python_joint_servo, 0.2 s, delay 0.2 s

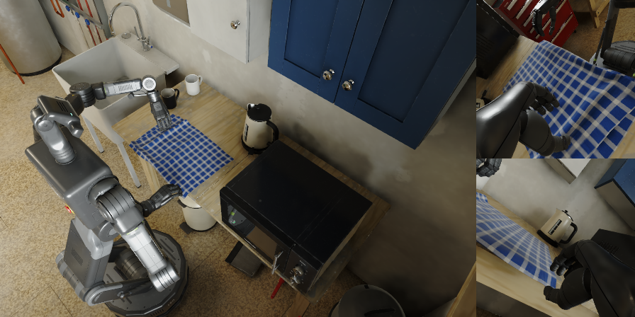R joints -4 39 -72 128 -70 -79 88, 280 -116 887, 64 -3 -77, 76 -4 64, 26, tips 15 26 124, 21 67 125, 4 67 125, -13 67 122, -27 70 109. L joints 69 42 -73 76 104 -83 -81, 479 216 955, 5 11 -99, 34 93 12, 50, tips 15 -14 124, 21 -80 126, 4 -80 126, -12 -80 121, -28 -81 109. Torso joints 378. Camera -132 -910 2261, 44 42 -80, 68 -73 0
right.servo_j([-0.073, 0.676, -1.251, 2.229, -1.218, -1.372, 1.538])
right.gripper.move(0.026)
right.move_thumb(0.015, 0.026, 0.124)
right.move_index(0.021, 0.067, 0.125)
right.move_middle(0.004, 0.067, 0.125)
right.move_ring(-0.013, 0.067, 0.122)
right.move_little(-0.027, 0.070, 0.109)
left.servo_j([1.205, 0.735, -1.270, 1.322, 1.817, -1.447, -1.410])
left.gripper.move(0.050)
left.move_thumb(0.015, -0.014, 0.124)
left.move_index(0.021, -0.080, 0.126)
left.move_middle(0.004, -0.080, 0.126)
left.move_ring(-0.012, -0.080, 0.121)
left.move_little(-0.028, -0.081, 0.109)
torso.move(0.378)

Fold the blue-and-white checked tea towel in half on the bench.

right.servo_j([-0.073, 0.676, -1.251, 2.226, -1.219, -1.371, 1.540])
right.gripper.move(0.027)
right.move_thumb(0.015, 0.025, 0.124)
right.move_index(0.021, 0.068, 0.125)
right.move_little(-0.028, 0.069, 0.109)
left.servo_j([1.180, 0.631, -1.232, 1.048, 1.829, -1.249, -1.248])
left.move_index(0.021, -0.079, 0.126)
left.move_middle(0.004, -0.079, 0.126)
left.move_little(-0.028, -0.082, 0.109)
